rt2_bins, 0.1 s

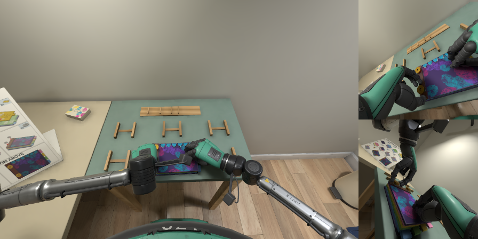R 360 -33 36, 35 55 -75, 38 65 66, 0, tips 14 49 121, 23 53 126, 3 53 127, -13 47 122, -27 49 109. L 319 89 49, 0 0 -100, -97 -26 0, 31, tips 15 -24 125, 24 -70 125, 6 -70 125, -10 -40 66, -22 -39 59. Base. Head 0 48. Camera 96 0 566, 64 0 -77, 0 -100 0

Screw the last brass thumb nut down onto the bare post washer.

0 128 128 128 128 128 128 255 128 128 128 128 128 128 128 128 128 128 128 128 128 128 128 128 128 128 128 128 128 172 128 128 128 128 128 128 128 128 128 128 128 128 128 128 128 128 128 128 128 128
